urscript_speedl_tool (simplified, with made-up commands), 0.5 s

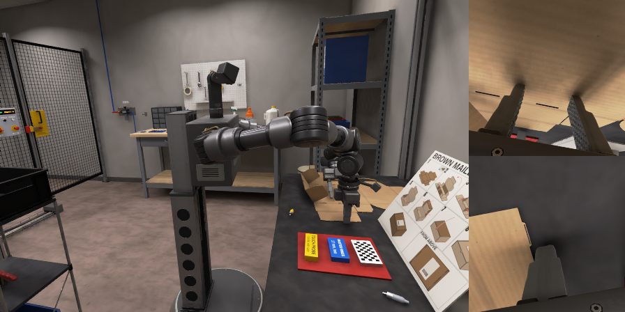R 382 457 830, 0 100 0, -17 0 -99, 0. L 438 457 1043, -9 81 -58, 99 -1 -16, 51. Base. Camera 476, -1 24 97, 100 5 0

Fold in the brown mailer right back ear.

right: speedl(in_tool([-0.001, -0.020, 0.015, 0.00, 0.00, 0.00]), a=5)
right: rq_move(254)
left: speedl(in_tool([0.000, 0.000, 0.000, 0.00, 0.00, 0.00]), a=5)
left: rq_move(137)
set_base([0.000, 0.000, 0.000])
